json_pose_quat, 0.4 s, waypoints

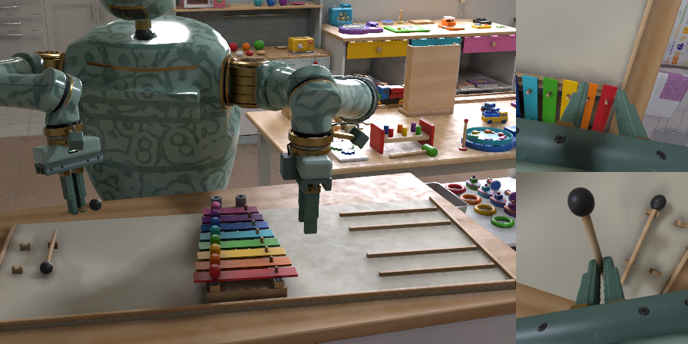R 512 -14 950, 11 14 -99, 78 -63 0, 7. L 585 414 987, -1 -1 -100, 96 29 -1, 35. Base. Camera 1628 495 1456, -93 -15 -35, -16 99 0
{"right": {"position": [0.512, -0.014, 0.950], "rotation": [0.039, -0.900, -0.428, -0.077], "gripper": 0.007}, "left": {"position": [0.585, 0.414, 0.987], "rotation": [0.002, -0.598, -0.802, 0.005], "gripper": 0.035}, "base": [0.000, 0.000, 0.000]}

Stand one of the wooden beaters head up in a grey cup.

{"right": {"position": [0.477, 0.035, 0.968], "rotation": [0.120, -0.805, -0.557, -0.166], "gripper": 0.000}, "left": {"position": [0.588, 0.460, 0.990], "rotation": [0.004, -0.597, -0.802, 0.002]}}
